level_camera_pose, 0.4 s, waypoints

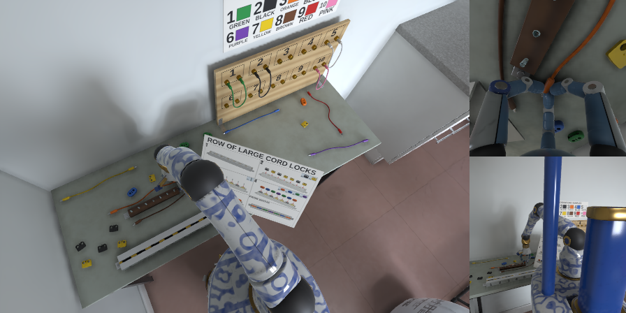R -201 1015 345, 0 100 0, -48 0 88, 7, tips 0 -15 133, 10 7 132, -7 6 131. Base. Camera 1016, 4 91 41, 100 -4 0
R450754336500600500452500588007t500500500i500500500m500500500 B500500500

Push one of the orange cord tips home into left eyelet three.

R450749336500600500452500588000t500504498i498497498m501497499
